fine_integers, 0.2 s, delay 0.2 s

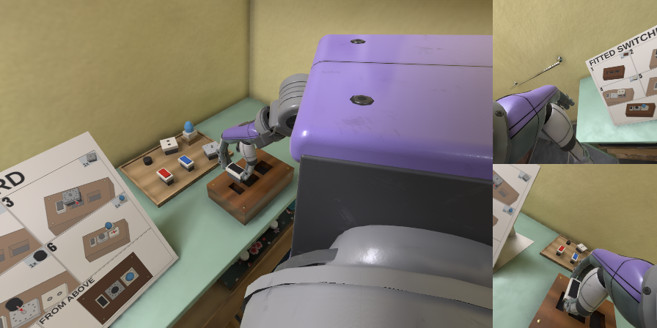R 259 -442 118, 8 10 -99, 91 -42 3, 40, tips 14 19 124, 23 74 125, 6 74 125, -10 43 56. L 420 192 266, 0 0 -100, -100 0 0, 96, tips 15 12 123, 21 -106 124, 4 -106 125, -13 -107 122. Base. Head -73 44. Camera 122 -79 502, 22 -69 -69, -95 -30 0
25884,-44181,11823,-26061,-16651,-1834,3965,1413,1940,12402,2312,7388,12531,617,7422,12529,-1026,4340,5559,42024,19246,26559,22211,-22217,6,9600,1509,1204,12307,2107,-10569,12422,401,-10623,12529,-1250,-10690,12154,0,0,0,-12694,7611

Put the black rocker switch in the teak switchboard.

25880,-44163,9374,-26090,-16643,-1789,2493,1800,5630,11107,2149,5442,12025,560,5488,11894,-1024,4299,5557,42037,19257,26537,22210,-22216,-1,9600,1509,1204,12307,2107,-10569,12422,401,-10623,12529,-1250,-10690,12154,-22,-3,-2,-12672,7606
